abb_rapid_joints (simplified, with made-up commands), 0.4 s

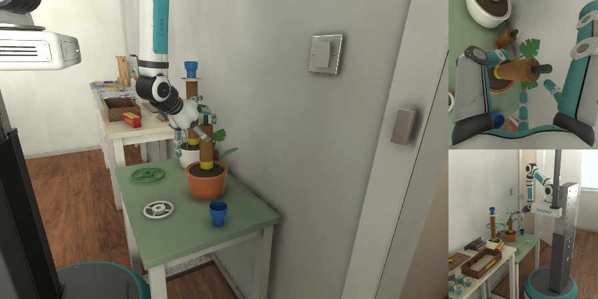R joints 17 54 131 -52 -55 83, 513 26 261, 62 49 -62, 63 -77 2, 87, tips 0 -52 146, 108 -35 133, 30 41 147, -29 41 147, -108 -35 133. Torso joints 822. Camera 289 -809 510, 33 87 -36, 94 -35 1
MoveAbsJ [17.4,54.3,130.9,-52.5,-54.6,83.2], v10, fine, tool0;
g_MoveTo 86.8;
Set_thumb [0.0,-52.4,146.4];
Set_index [108.1,-35.3,133.0];
Set_middle [30.1,41.3,146.7];
Set_ring [-29.5,41.3,146.7];
Set_little [-108.2,-35.3,133.0];
Set_torso [821.5];

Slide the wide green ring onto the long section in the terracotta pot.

MoveAbsJ [15.5,47.4,139.8,-51.5,-48.0,72.5], v200, fine, tool0;
g_MoveTo 100.1;
Set_thumb [0.0,-58.2,146.3];
Set_index [112.3,-37.0,129.6];
Set_middle [33.9,46.6,146.4];
Set_ring [-33.6,46.4,146.4];
Set_little [-112.3,-37.0,129.6];
